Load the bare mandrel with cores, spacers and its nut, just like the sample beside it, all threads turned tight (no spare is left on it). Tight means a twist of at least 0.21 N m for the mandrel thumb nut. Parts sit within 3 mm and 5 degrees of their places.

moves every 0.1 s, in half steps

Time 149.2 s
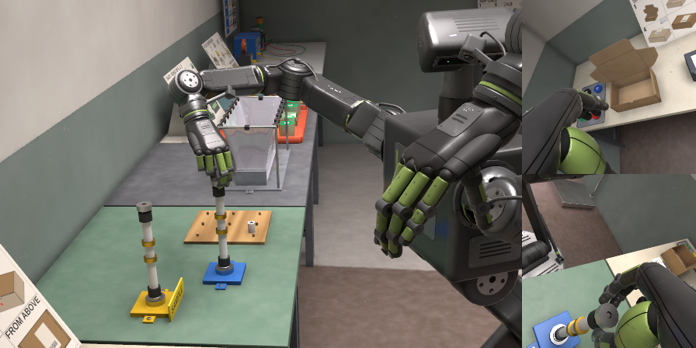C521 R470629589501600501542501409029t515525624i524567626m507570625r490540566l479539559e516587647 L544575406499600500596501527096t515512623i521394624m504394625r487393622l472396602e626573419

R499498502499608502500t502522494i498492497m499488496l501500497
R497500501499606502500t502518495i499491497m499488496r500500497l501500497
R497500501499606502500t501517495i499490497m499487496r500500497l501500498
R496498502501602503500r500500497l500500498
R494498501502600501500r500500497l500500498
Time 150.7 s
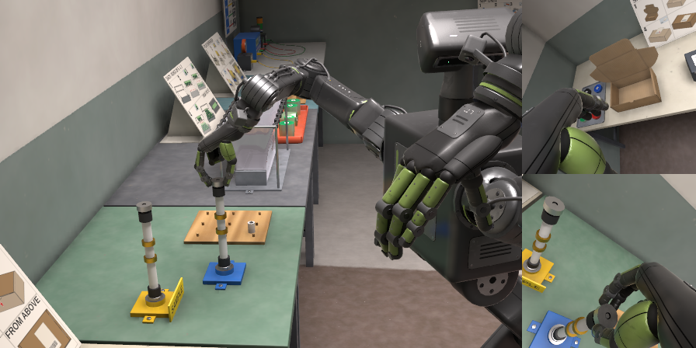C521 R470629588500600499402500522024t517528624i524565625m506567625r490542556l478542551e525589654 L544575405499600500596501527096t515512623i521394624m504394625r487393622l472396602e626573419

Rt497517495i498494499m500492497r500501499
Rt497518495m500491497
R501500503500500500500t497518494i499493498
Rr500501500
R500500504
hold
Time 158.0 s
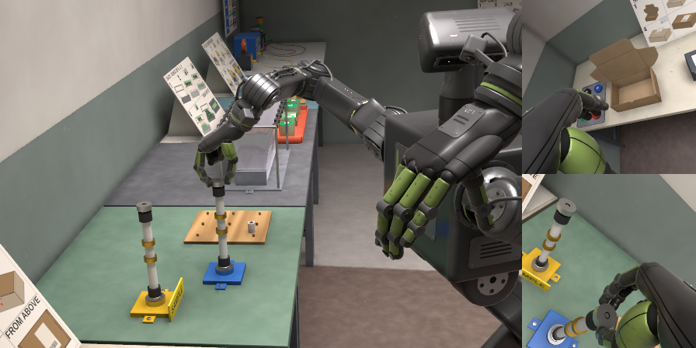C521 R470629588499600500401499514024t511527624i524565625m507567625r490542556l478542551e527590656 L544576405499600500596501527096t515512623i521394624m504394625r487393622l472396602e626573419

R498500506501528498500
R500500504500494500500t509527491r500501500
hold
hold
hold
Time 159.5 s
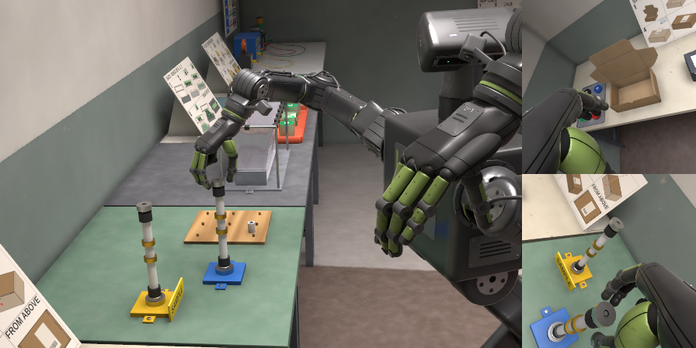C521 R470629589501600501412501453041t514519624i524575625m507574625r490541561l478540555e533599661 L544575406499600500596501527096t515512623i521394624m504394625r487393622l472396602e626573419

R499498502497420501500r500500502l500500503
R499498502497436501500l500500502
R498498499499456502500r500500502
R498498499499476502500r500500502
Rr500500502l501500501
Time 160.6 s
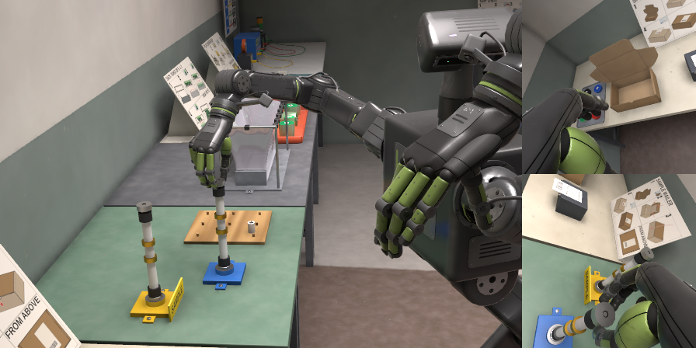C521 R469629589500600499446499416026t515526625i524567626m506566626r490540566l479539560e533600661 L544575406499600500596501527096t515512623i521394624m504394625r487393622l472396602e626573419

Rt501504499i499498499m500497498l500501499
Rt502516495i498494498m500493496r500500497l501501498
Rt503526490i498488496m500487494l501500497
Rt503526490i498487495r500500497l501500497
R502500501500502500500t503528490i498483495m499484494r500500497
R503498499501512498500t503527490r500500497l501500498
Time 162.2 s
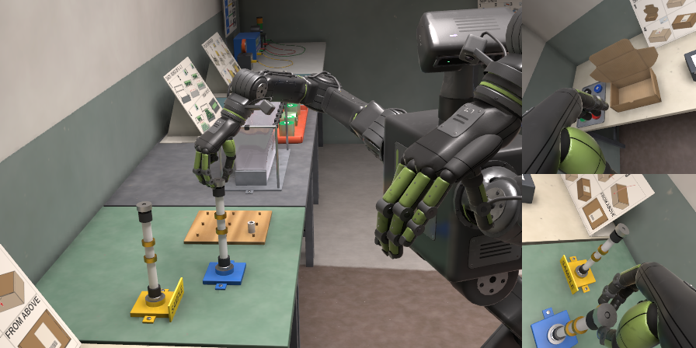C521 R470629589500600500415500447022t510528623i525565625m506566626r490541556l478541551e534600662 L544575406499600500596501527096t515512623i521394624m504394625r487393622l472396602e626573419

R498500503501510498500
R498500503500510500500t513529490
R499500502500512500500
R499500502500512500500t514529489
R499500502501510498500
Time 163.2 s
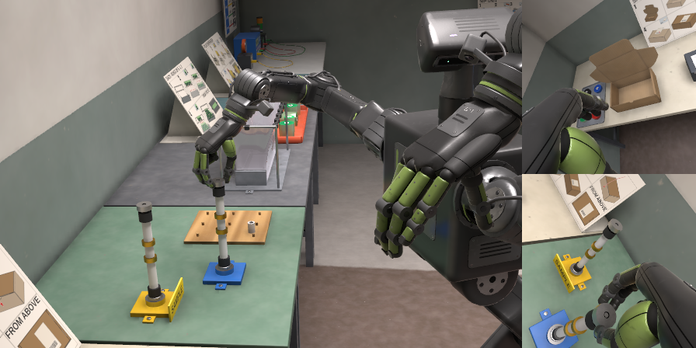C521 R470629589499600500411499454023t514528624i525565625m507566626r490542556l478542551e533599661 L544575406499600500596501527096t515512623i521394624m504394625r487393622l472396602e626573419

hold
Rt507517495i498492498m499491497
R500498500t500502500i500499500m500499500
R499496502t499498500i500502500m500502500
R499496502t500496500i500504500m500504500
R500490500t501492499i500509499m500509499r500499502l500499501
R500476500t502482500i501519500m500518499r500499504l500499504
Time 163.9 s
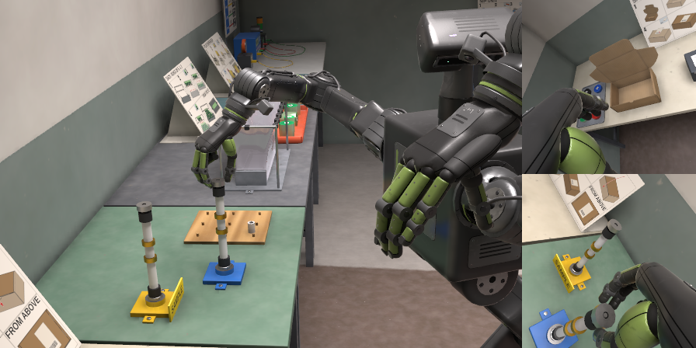C521 R470628589500600500411500455033t514523624i525570625m507571626r490542556l478541551e533599661 L544575406499600500596501527096t515512623i521394624m504394625r487393622l472396602e626573419

R501458498t501486500i499515500m500514499l500499503
R504440498i498508500r500499506l501499505
R512426493t500498500i498501500
R523426486r500499505l500500503
R529434485r500500502l500500502
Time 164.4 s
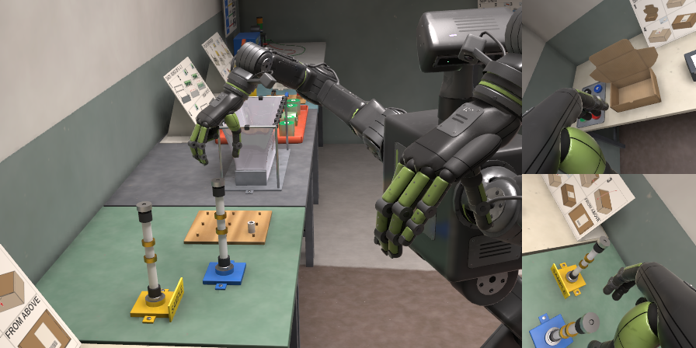C521 R473612587499600500411499455061t515509624i524584625m507585625r490540564l478540557e531593659 L544575406499600500596501527096t515512623i521394624m504394625r487393622l472396602e626573419

R525452487r500500502
R515472491
Rl501500501e504486498
hold
R499498502
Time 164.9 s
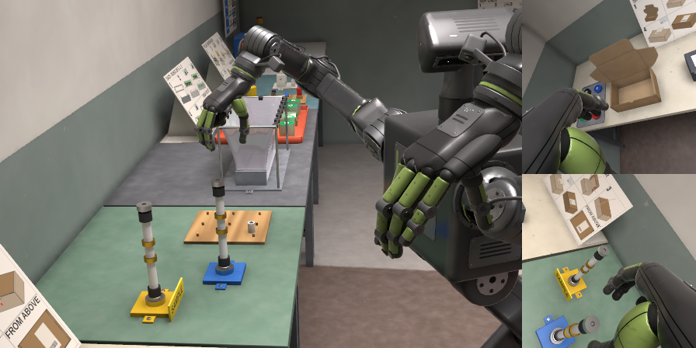C521 R476605585499600500411500455061t515509624i524584625m507585625r490540566l479540559e531589658 L544575406499600500596501527096t515512623i521394624m504394625r487393622l472396602e626573419

Rl500499501
hold
hold
hold
hold
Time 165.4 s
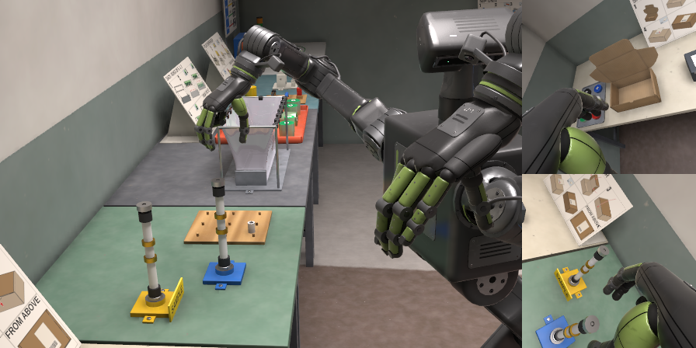C521 R476605585500600500411500455061t515509624i524584625m507585625r490540566l478539560e531589658 L544575406499600500596501527096t515512623i521394624m504394625r487393622l472396602e626573419

hold
hold
hold
hold
hold
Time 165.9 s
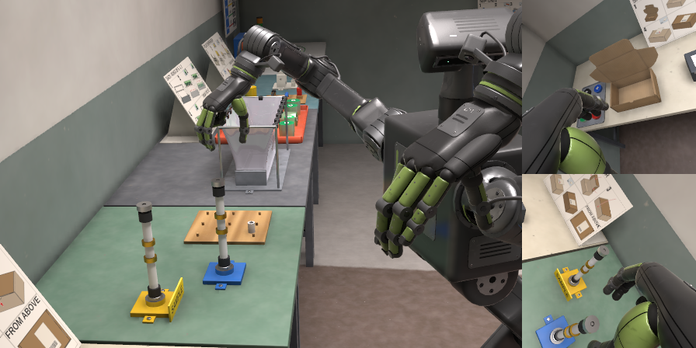C521 R476605585500600500411500455061t515509624i524584625m507585625r490540566l478539560e531589658 L544575406499600500596501527096t515512623i521394624m504394625r487393622l472396602e626573419

done
